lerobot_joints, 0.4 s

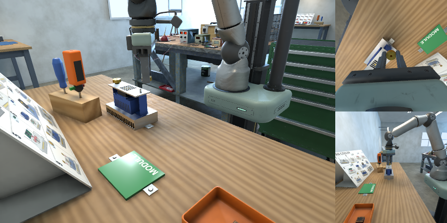R joints 22 20 29 101 -11 62 -125, 526 10 161, 0 0 -100, 70 71 0, 27. Torso joints 502. Base. Camera 875 474 321, -61 -67 -42, -73 68 -2
{"j1.pos": 22.4, "j2.pos": 19.8, "j3.pos": 29.0, "j4.pos": 100.7, "j5.pos": -10.6, "j6.pos": 62.3, "j7.pos": -125.2, "grip.pos": 24, "t1.pos": 502.3, "forward.pos": 0.0, "left.pos": 0.0, "turn_left.pos": 0.0}

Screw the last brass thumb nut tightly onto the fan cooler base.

{"j1.pos": 32.2, "j2.pos": 22.0, "j3.pos": 38.5, "j4.pos": 100.9, "j5.pos": -14.9, "j6.pos": 62.1, "j7.pos": -164.9, "grip.pos": 0, "t1.pos": 502.4, "forward.pos": 0.0, "left.pos": -0.2, "turn_left.pos": 0.0}
